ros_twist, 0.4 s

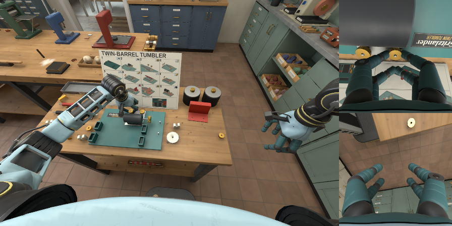R 332 -342 175, 0 0 -100, 98 -21 0, 52, tips 19 -34 131, 19 34 131, -19 34 131, -19 -34 131. L 535 254 37, 27 1 -96, -4 100 -1, 18, tips 20 16 129, 19 -18 130, -19 -5 126, -19 5 126. Base. Camera 126 5 582, 58 5 -81, 8 -100 0

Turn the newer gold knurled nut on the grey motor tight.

right_twist: {linear: {x: 0.000, y: 0.001, z: 0.000}, angular: {x: 0.00, y: 0.00, z: 0.00}}
right_gripper: {position: 0.052}
right_thumb: {thumb_x: 0.000, thumb_y: 0.000, thumb_z: 0.000}
right_index: {index_x: 0.000, index_y: 0.000, index_z: 0.000}
right_middle: {middle_x: 0.000, middle_y: 0.000, middle_z: 0.000}
right_ring: {ring_x: 0.000, ring_y: 0.000, ring_z: 0.000}
left_twist: {linear: {x: 0.001, y: -0.005, z: 0.000}, angular: {x: 0.00, y: 0.00, z: -0.33}}
left_gripper: {position: 0.003}
left_thumb: {thumb_x: 0.000, thumb_y: 0.000, thumb_z: 0.000}
left_index: {index_x: 0.000, index_y: 0.000, index_z: 0.000}
left_middle: {middle_x: 0.000, middle_y: 0.000, middle_z: 0.000}
left_ring: {ring_x: 0.000, ring_y: 0.000, ring_z: 0.000}
cmd_vel: {linear: {x: 0.000, y: 0.000}, angular: {z: 0.000}}
